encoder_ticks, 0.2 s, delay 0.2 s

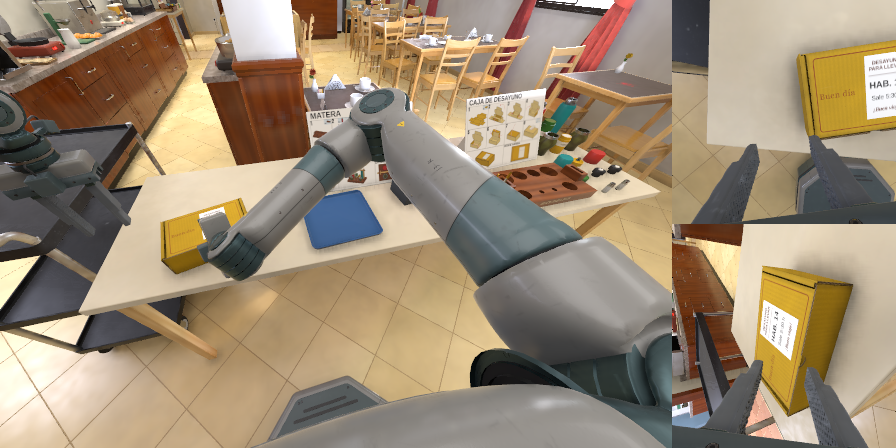R joints 95 0 -112 118 24 -76 -153, 568 191 146, 71 42 -56, -56 -13 -82, 50. L joints 119 54 -121 96 106 -81 48, 613 402 211, 0 0 -100, 21 -98 0, 60. Torso joints 644. Base. Head -15 48. Camera 132 -18 607, 64 -18 -74, -27 -96 0
3124,2049,771,3390,2325,1181,311,50,3397,2662,669,3135,3248,1122,2598,60,644,0,0,2048,1873,2593

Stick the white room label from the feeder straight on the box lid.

done
